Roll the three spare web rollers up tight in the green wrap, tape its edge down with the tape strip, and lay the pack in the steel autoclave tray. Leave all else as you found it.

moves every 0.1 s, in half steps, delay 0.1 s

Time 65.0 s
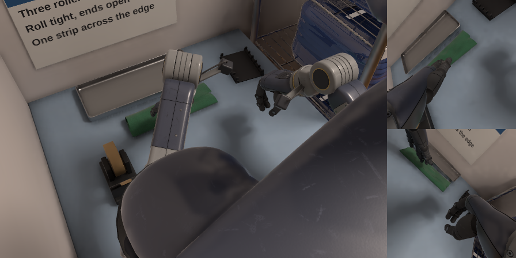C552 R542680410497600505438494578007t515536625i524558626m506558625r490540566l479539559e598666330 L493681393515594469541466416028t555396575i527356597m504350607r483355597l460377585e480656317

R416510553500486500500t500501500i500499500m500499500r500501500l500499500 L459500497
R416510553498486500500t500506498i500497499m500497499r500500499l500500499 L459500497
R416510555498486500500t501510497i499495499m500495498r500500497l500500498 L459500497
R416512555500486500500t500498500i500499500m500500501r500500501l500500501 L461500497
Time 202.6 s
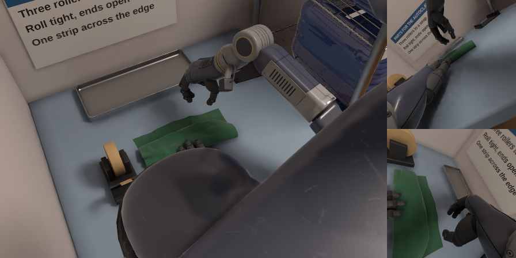C552 R500683421498600504405497530036t515522624i524572625m506572625r490540566l479539559e578658362 L506708374480589540540545420030t555396574i527356596m504347603r482355597l460377585e501661258

R440518504502476500500 L501502496m501501499
R472508501502488502500 Lm501501499
Lm501500498
Lm500500497
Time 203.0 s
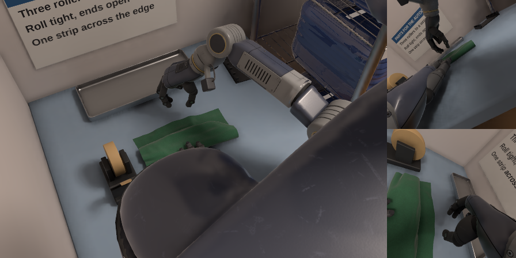C552 R488687422498600504401497513036t515522624i524572625m506572625r490540566l479539559e571652369 L506708373480589540540545420029t555396574i527357597m504347603r482356598l460377585e500661258

hold
Lm500499495
Lm500500499
L500500500m500499501
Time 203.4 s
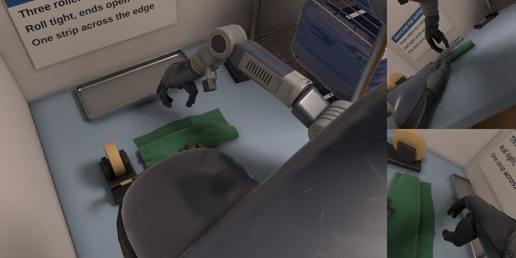C552 R488687422497600504401497513036t515522624i524572625m506572625r490540566l479539559e571652369 L507709373480590540540545420029t555396574i527356596m504347600r482355598l460377585e500661258

Lm500498501
Lm500501502
hold
Lm500502502
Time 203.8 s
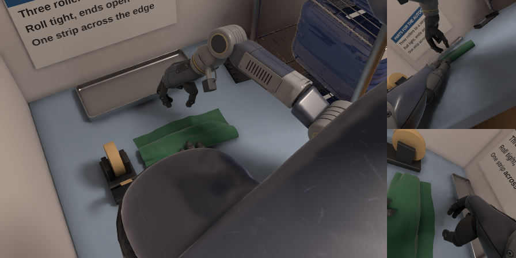C552 R488687422497600504401497513036t515522624i524572625m506572625r490540566l479539559e571653369 L507709373480590540540545420031t555396574i527356596m504345600r482355598l460377585e500661258

hold
hold
hold
Li500501501
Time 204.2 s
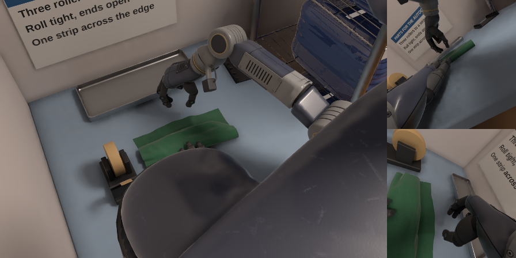C552 R488687422497600504401497513036t515522624i524572625m506572625r490540566l479539559e571653369 L506709373480590540540545420030t555396574i527356596m504346601r482355598l460377585e500661258

R500510498506500501500
R499532494517500503500
R500538490519500505500 Lm500501502
R503530491511500506500
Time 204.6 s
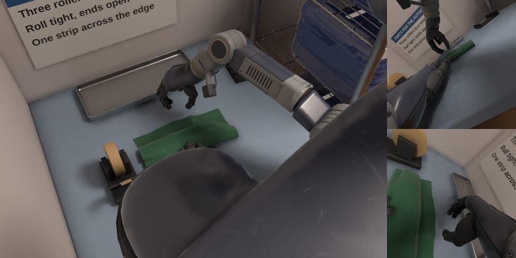C552 R488690422496599510401495513036t515522624i524572625m506572625r490540566l479539559e573654366 L506709373480590540540545420030t555396574i527356597m504346601r482355598l460377585e500661258

R503518495503500506500
R505508495499500504500 Lm500503503
R505506495496500503500 Lm500504504
R505504493494500501500 Lm500503503
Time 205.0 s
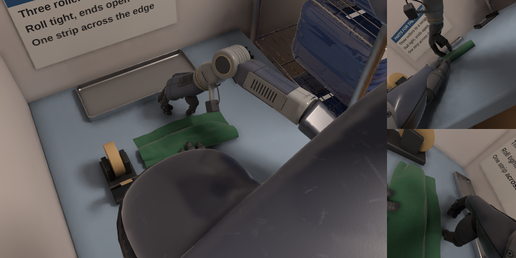C552 R488694421492599515401490513035t514522624i524572625m506572625r490540566l479539559e575657363 L507709373480590540540545420030t555396574i527357597m504346602r482356598l460377585e500661258

R505504493487500498500t501498501 Lm500501500
R504502497473498498500 Li500500499
R502498502467498496500t502497501
R502496502466498492500 Lm500502502
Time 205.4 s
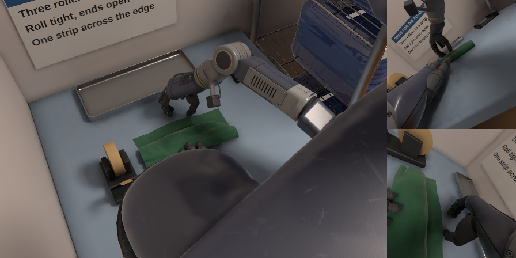C552 R488694420493600504401492513035t514523624i524572625m506572625r490540566l479539559e574655366 L506709373480589540540545420029t555396574i527357597m504347602r482355598l460377585e500661258

R500492498473500486500 Li500500501
R499488496484502478500
R499488494492504475500t500501499
R499490496494506475500 Lm500502503
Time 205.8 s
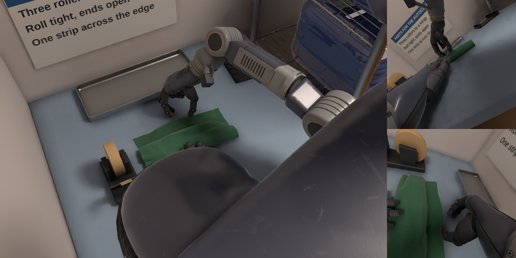C552 R489693419506598484401509514037t515521625i524572625m506572625r490540566l479539559e566647374 L506709373480589540540545420029t555396574i527356596m504347602r482355597l460377585e500661258

R502494498497506480500t500501500
hold
R502498498500500498500 Lm500501501
hold
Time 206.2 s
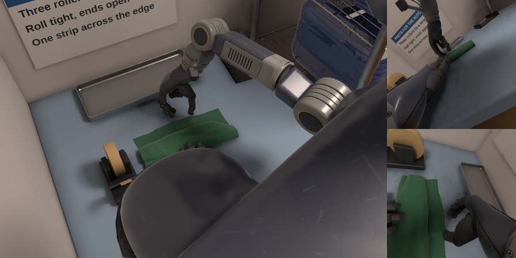C552 R489692419517597481403520517036t515522624i524572625m506572625r490540566l479539559e564644376 L506709373480589540540545420029t555396574i527356596m504347602r482355598l460377585e500661258

hold
Li500501501
Rt500502500i500499500m500499500
R499486494t500510500i500491500m500491500
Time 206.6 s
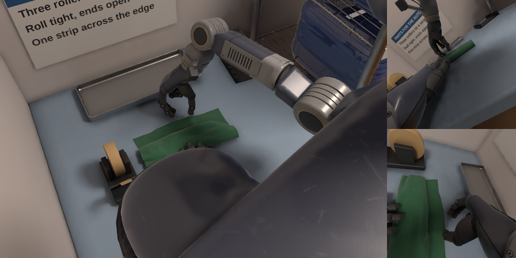C552 R489692419517597481403520516036t515522624i524572625m506572625r490540566l479539559e564644376 L506709373480589540540545420030t555396574i527356596m504347602r482355597l460377585e500661258

R496468489t500511500i500489500m500489500 Li500502502
R494468487504512499500t500502499i500497500m500498500
R494484487506528499500t500505498i500498499m500498499r500500499l500500499 Lm500500501
R496498487508536499500t499503500i500497500m500497500r499500500l501500500
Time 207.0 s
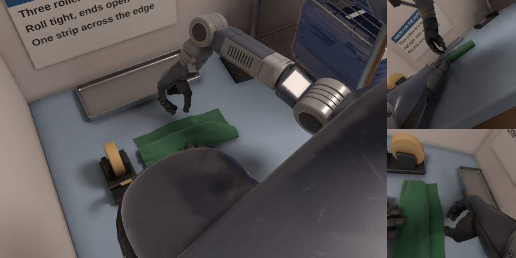C552 R488687417516597482404520520018t516531624i524564625m506564625r490540566l479539559e564644375 L506709373480589540540545420029t555396574i527357597m504347602r482355598l460377585e500661258

R496502487508540499500t500503500i500497500m500497500
R496506487508542499500t500505499i499497499m500497499r500500498l500500498 L502488498m500499499
R498506486510542498500t500499500i500500501m500500501r500500499l500500499 L503472493
R495506485510542498500t500500501i500500501m500500501r500500501l500500501 L509470480i500499500m500499498
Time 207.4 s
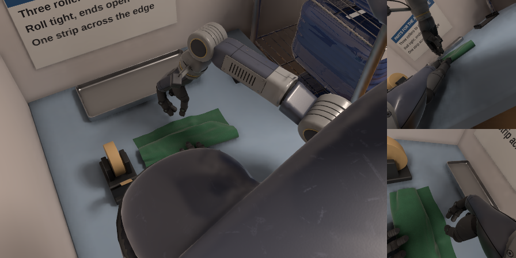C552 R487688414512598483417519552011t515535623i523561624m506561624r490540565l479539558e566651368 L507707372480590540540544420029t555396574i527358598m504346602r482356598l460377585e500660257

R495506485510542498500t500503500i500498500m500498500r500501499l501500500 L518478464i500499499
R495506485510542498500t500499501i500498500m500499500r500500499 L524486453
R496506487510542498500t500499500i500499500m500499500r500500501l500500501 L524488451m500499498
R496508489506534499500 L517492467i500501500
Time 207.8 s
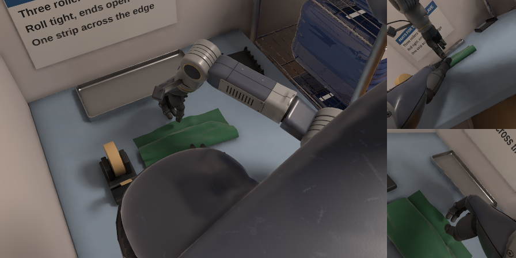C552 R486689412508599487435515575010t515535624i523560625m506560625r490540564l479539558e566653364 L510703366480590540540544420028t555396574i527358599m504348604r482356598l460377585e499658252

R499514492500522498500 L508496486i500497496
R501522496495512495500
R500522500491504493500t500498500i500502500m500502500
R502516498i500503500
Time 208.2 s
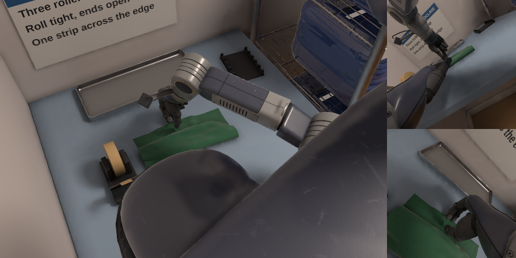C552 R485693410509599485451517586012t515533624i523560626m506560625r490540566l478539560e563652363 L512702361480590540540544420027t555396574i526359601m504349605r482356598l460377585e498657249

R505504493502498502500i500502500 Lm500497497
R508502488507500503500t500496500i501506500m500504500 Li500501500
R507502491507500503500t500498500 Li500497497m500497496
R505502493505500503500t500495500i501509500m500505500 Lm500498497
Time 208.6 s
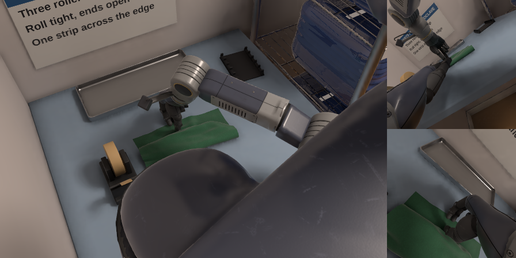C552 R485694409508599486451516586017t515531624i523562625m506563625r490540566l478539560e565653361 L512702361480590540540544420028t555396574i526360601m504347603r482356598l460377585e498657249

R505502493505500503500t500498500i500507501 L500500500m500500499
R505502493t500494500i500510500m500507500 Li500500499m500501501
R507502491502498502500t500497501i500507501m500505501 Li500500499m500501501
R507502491504498501500t500493500i500511500m500509500 Li500500499
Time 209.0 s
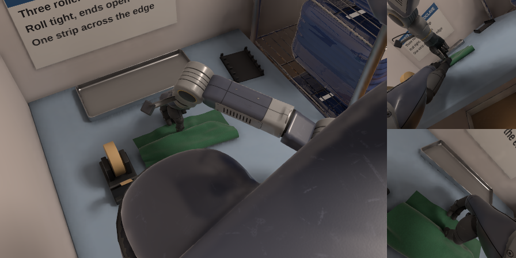C552 R486694408506599489451512586027t515527624i524569625m506568625r490540566l478539560e567655360 L512702362480590540540544420029t555396574i526358599m504346601r482356598l460377585e498657249

R505502493t500496500i500507501m500506500 Li501497496
R505504493502500500500t500492500i500510500m500509500
R507504493502500502500i500507500
R507504493t501490500i500510500m500506500
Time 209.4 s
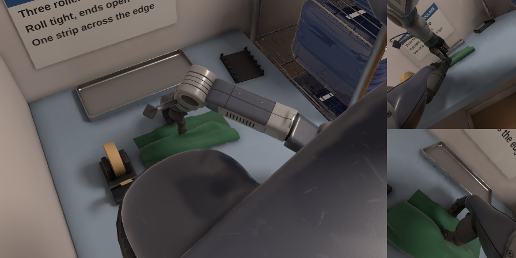C552 R486694407505600492450509586042t515520624i523578625m506577625r490540566l478539560e569657358 L512702362480590540540544420028t555396574i527360601m504347602r482356598l460377585e498657249

R505504493t501492499m500503500
R505504493500500500500t501490499i500508500m500505500
R507504493502500500500t500492500i501506500
Rm500503501
